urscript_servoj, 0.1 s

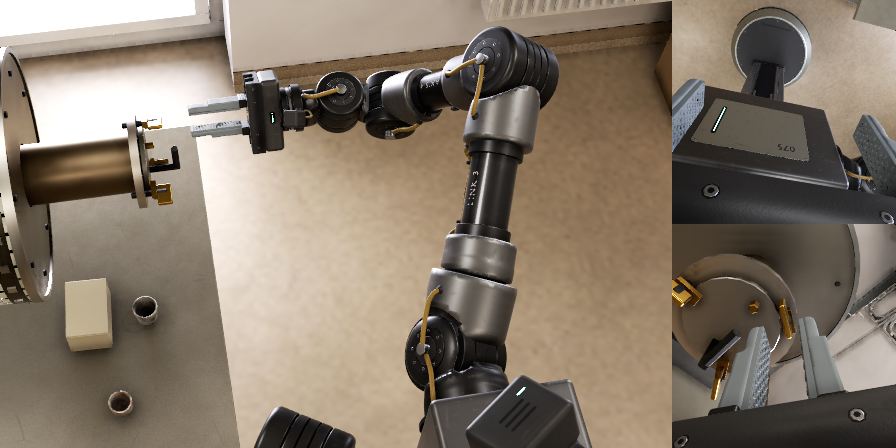R joints 39 127 -93 111 55 11 -137, 351 -688 1334, 100 1 1, 0 -51 86, 23. L joints 160 -1 -122 71 68 108 -57, 315 -17 1569, 0 0 -100, 0 -100 0, 110. Torso joints 863. Camera 372 273 2668, -12 -49 -86, -98 18 4
servoj([0.6854, 2.2122, -1.6229, 1.9350, 0.9583, 0.1945, -2.3983]) # right
rq_move(202) # right
servoj([2.7904, -0.0247, -2.1377, 1.2360, 1.1781, 1.8764, -1.0035]) # left
rq_move(0) # left
set_torso([0.863])

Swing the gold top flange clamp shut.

servoj([0.6487, 2.1628, -1.5203, 1.9181, 0.8967, 0.1367, -2.3974]) # right
